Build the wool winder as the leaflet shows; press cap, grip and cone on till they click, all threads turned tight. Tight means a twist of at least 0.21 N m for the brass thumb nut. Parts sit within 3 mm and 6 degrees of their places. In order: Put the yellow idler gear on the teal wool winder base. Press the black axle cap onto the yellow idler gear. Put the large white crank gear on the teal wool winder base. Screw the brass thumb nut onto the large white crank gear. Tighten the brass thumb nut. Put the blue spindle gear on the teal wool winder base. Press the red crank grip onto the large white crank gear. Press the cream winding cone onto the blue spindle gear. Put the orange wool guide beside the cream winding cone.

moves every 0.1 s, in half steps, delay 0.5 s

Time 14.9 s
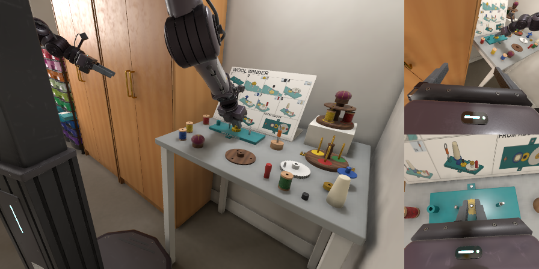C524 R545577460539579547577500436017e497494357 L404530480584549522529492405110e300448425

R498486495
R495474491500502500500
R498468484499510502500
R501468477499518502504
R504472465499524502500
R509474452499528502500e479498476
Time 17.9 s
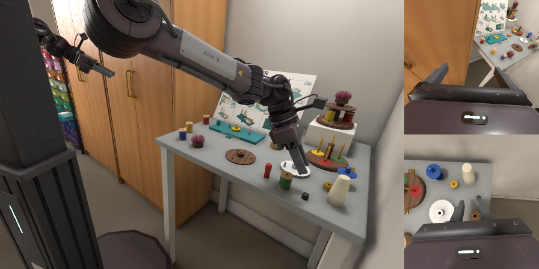C524 R571568359544585472446500416034e472490336 L404530480584549522529492405110e300449425

hold
hold
hold
R497514497
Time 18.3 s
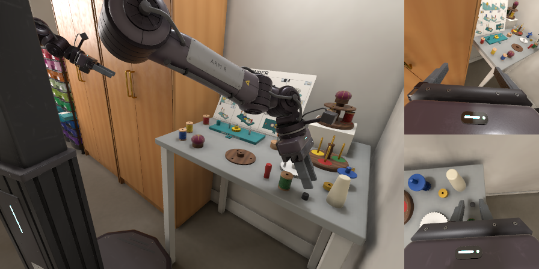C524 R573574354540586468437500423034e475492340 L404530480584549522529492405110e300449425

R497528497
R500536496
R505538493
R507528494e510506517
R504516495
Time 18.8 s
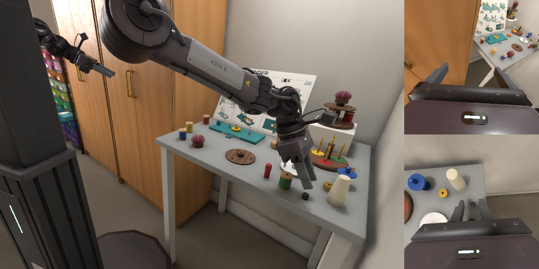C524 R573574354540586468437500423034e475492340 L404530480584549522529492405110e300449425

R500508496
R499502497
hold
R498500499500502500466
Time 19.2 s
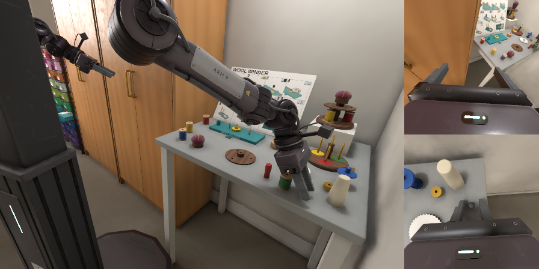C524 R574582353540586467437500422034e477493342 L404530480584549522529492405110e300449425

hold
R501498498500500500500
hold
hold
hold
